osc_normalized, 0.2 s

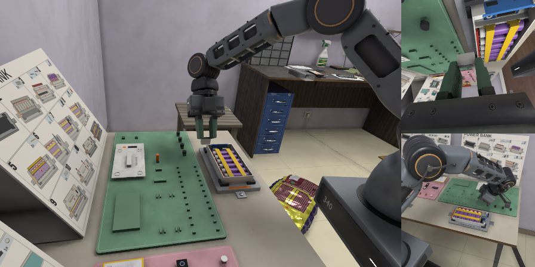R 467 -221 891, -8 53 -85, -99 -15 0, 25. Base. Camera 555 385 1192, -10 -89 -44, -99 7 9

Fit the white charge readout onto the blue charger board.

[-0.212, -0.106, -0.031, 0.000, 0.000, 0.000, 1.00, 0.000, 0.000, 0.000]
